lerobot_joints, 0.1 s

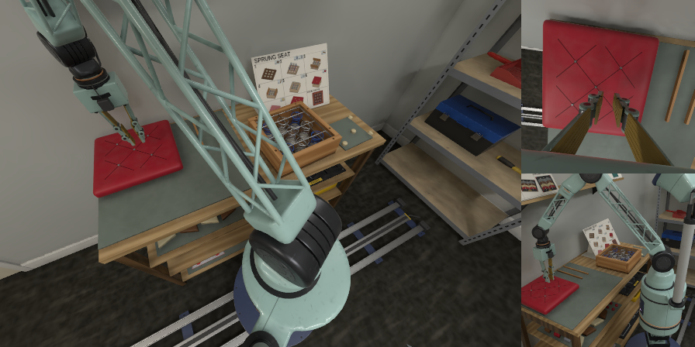R joints 6 35 106 -1 40 27, 763 -80 126, -1 -1 -100, -53 -85 2, 26. Torso joints 108. Base. Head -58 54. Camera 19 148 687, 31 -50 -81, -85 -53 0
{"j1.pos": 5.9, "j2.pos": 35.1, "j3.pos": 106.0, "j4.pos": -1.2, "j5.pos": 39.5, "j6.pos": 27.3, "grip.pos": 15, "t1.pos": 107.6, "forward.pos": 0.0, "left.pos": 0.0, "turn_left.pos": 0.0, "pan.pos": -58.0, "tilt.pos": 54.1}

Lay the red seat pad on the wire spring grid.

{"j1.pos": 4.5, "j2.pos": 36.9, "j3.pos": 103.6, "j4.pos": 0.0, "j5.pos": 39.1, "j6.pos": 27.6, "grip.pos": 15, "t1.pos": 107.6, "forward.pos": 0.1, "left.pos": 0.1, "turn_left.pos": 0.0, "pan.pos": -57.9, "tilt.pos": 54.1}
